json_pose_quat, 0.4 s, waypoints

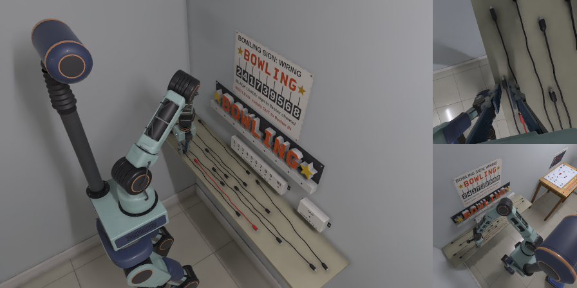R 394 311 29, 0 17 -99, 100 -1 -1, 22. Base. Camera -145 -784 1205, 41 60 -68, 83 -56 1
{"arm": {"position": [0.394, 0.311, 0.029], "rotation": [0.063, -0.709, -0.699, -0.059], "gripper": 0.022}, "base": [0.000, 0.000, 0.000]}

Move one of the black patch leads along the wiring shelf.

{"arm": {"position": [0.396, 0.316, 0.019], "gripper": 0.021}}
